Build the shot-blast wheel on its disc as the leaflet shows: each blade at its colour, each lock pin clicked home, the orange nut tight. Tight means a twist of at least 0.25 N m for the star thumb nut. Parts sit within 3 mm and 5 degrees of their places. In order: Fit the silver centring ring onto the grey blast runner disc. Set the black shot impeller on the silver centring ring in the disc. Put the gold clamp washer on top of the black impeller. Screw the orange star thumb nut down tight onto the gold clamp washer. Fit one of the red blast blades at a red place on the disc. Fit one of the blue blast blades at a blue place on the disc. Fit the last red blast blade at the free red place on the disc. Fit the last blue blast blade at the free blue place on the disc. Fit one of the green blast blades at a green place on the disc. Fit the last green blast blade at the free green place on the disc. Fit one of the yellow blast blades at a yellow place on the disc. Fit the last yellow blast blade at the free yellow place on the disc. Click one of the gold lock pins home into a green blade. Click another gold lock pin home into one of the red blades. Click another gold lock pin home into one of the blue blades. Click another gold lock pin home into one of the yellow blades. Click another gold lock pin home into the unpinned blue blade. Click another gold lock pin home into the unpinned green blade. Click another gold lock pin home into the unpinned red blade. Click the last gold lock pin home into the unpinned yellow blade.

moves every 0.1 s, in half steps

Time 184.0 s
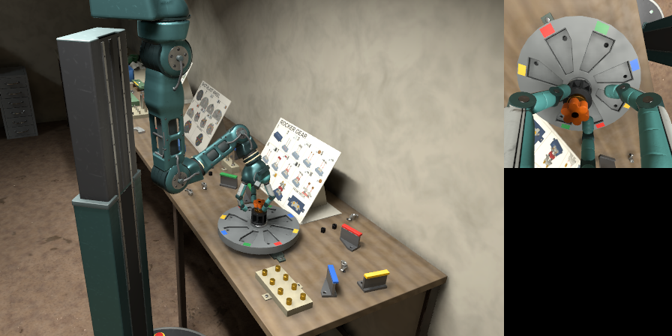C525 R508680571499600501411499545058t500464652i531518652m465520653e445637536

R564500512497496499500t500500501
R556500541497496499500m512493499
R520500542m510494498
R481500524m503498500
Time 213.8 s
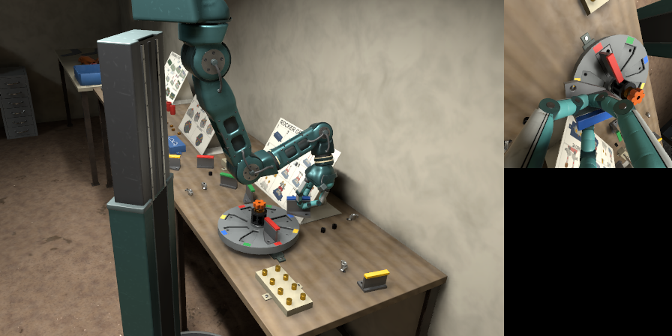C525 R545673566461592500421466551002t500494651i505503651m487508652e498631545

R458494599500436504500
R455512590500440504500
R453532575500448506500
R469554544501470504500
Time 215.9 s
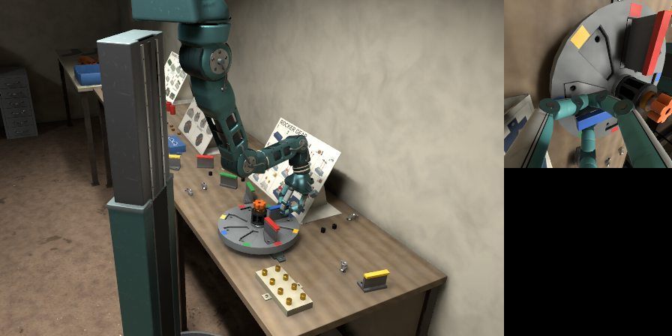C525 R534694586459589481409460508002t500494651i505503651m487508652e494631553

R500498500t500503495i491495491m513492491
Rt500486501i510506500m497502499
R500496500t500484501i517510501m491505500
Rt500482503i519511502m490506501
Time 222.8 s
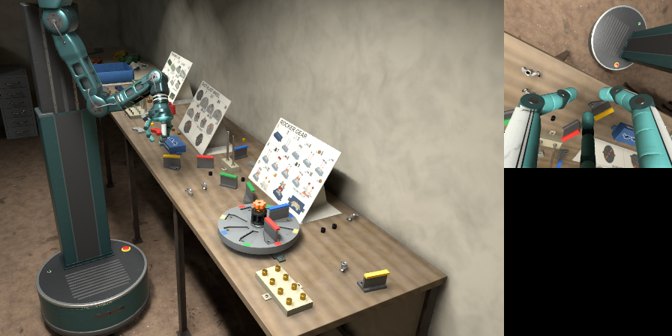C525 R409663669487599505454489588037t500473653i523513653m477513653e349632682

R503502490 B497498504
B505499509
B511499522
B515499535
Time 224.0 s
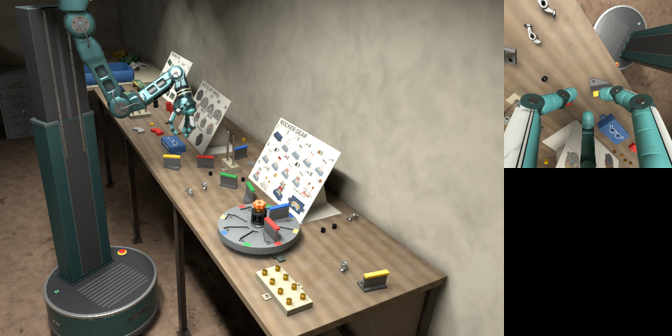C525 R431663695486599500422489562037t500473653i523513653m477513653e370632682

B531502576
B529502571
B525501562
B521501552
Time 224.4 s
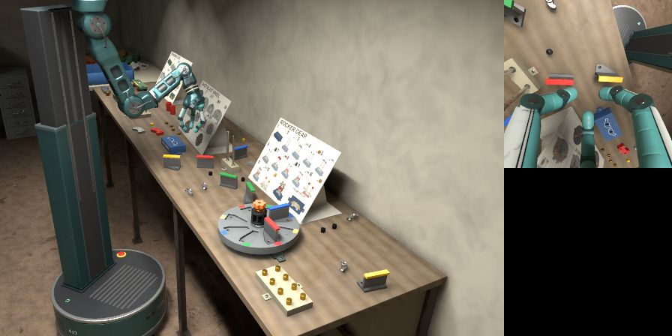C525 R436663708486599497412489546037t500473653i523513653m477513653e380632685

B517501541
B512501529
R499500498 B506500515
hold
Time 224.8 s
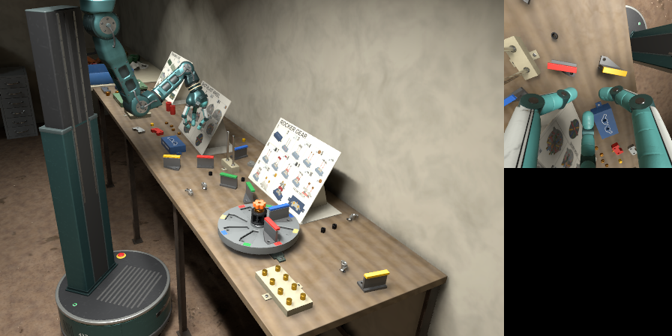C525 R439663717486599496407489536037t500473653i523513653m477513653e384632687

hold
R497498499
hold
hold
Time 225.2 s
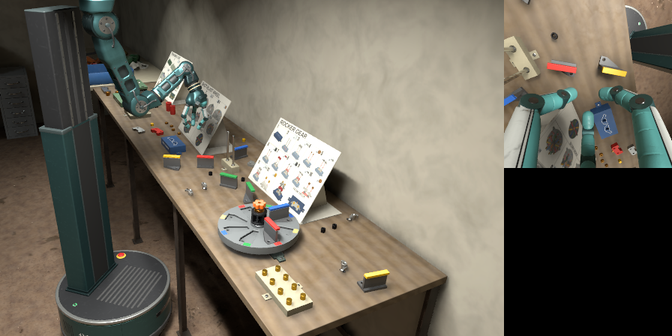C525 R438663717486599496407489536037t500473653i523513653m477513653e384632687

hold
hold
hold
R508526493500508489500t500498500i501501500m499501500
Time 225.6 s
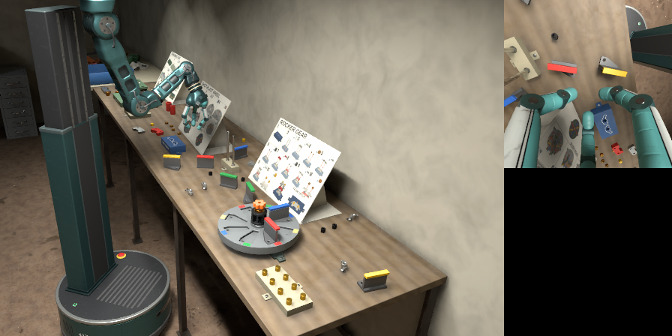C525 R439663717486599496408489536037t500473653i523513653m477513653e384632687

R518556487502518476500
R525576480502524465500t500499500
R532584477502524461500
R534572483503518467500
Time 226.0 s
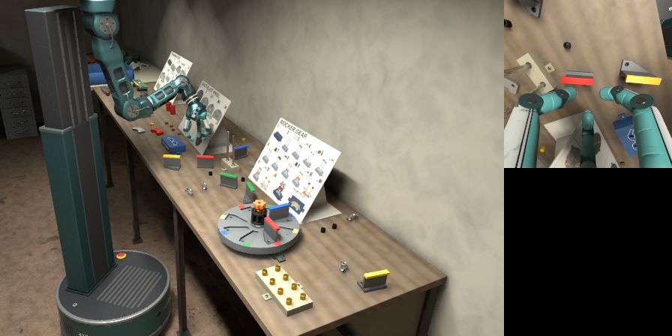C525 R445678713509600498414509551039t500472653i524514653m476514653e376635680

R533550492502512478500
R523524498502506489500
hold
hold
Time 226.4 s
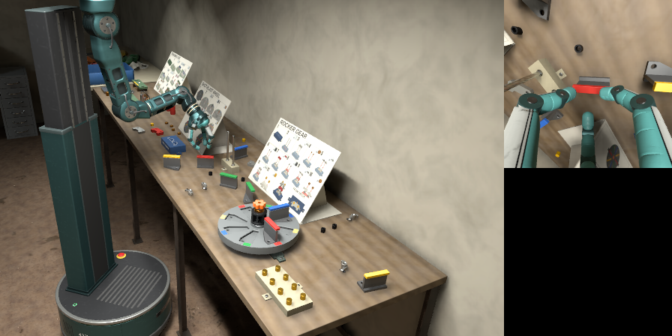C525 R450685712519598499419516556039t500472653i524514653m476514653e375635679

R497500499
hold
R500500500
R500510500499498498500
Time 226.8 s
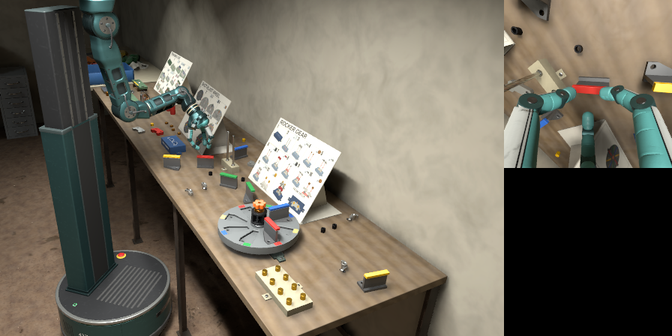C525 R450685712519598499418516556039t500472653i524514653m476514653e375635679

R500530500499496498500
R500546500
R500554500
R500552500
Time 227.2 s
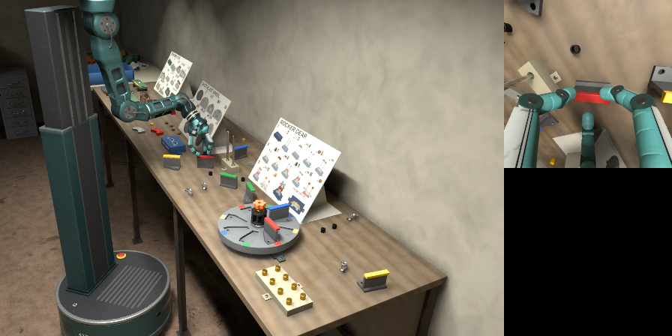C525 R450694712519598499418517554039t500472653i524514653m476514653e375635679

R500548500
R501540502
R500530506
R499518509
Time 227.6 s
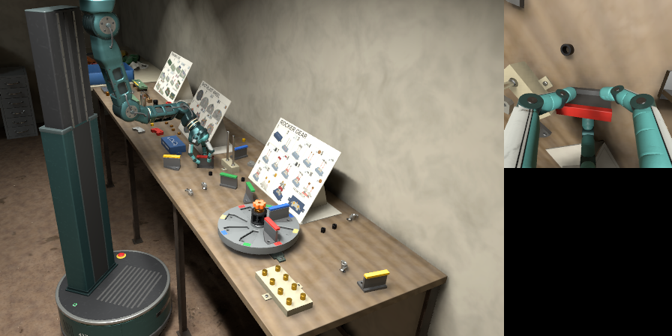C525 R450703713519598499418517554039t500472653i524514653m476514653e376635680

hold
hold
hold
Rt500505500i495497500m505497500
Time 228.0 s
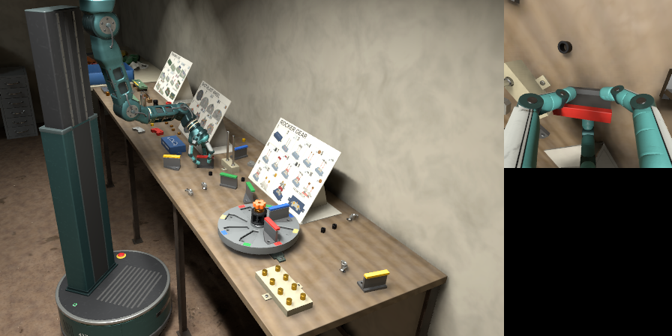C525 R450704713520598499418517554039t500472653i524514653m476514653e376635680

hold
Rt500505500i495497500m505497500
Rt500505500i495497500m505497500
Rt500505500i495497500m505497500
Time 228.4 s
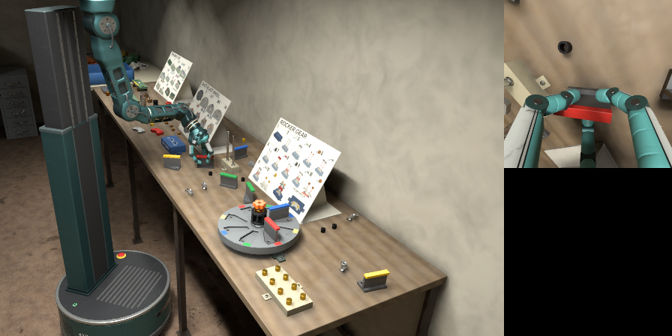C525 R450704713520598499418517554025t500479653i518510653m482510653e376635680

Rt500505500i495497500m505497500
Rt500506500i495497500m505497500
Rt500506500i495497500m501499500
R500500500500498500500t500506499i495497499
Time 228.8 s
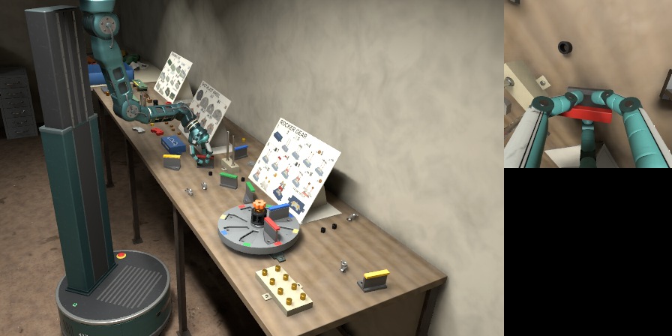C525 R450704713520598499418517554015t500484654i512507653m484509654e376635680

Rt500507499i495497500
Rt500507499i495497500
Rt500507499i496497500
Rt500507499i495497500
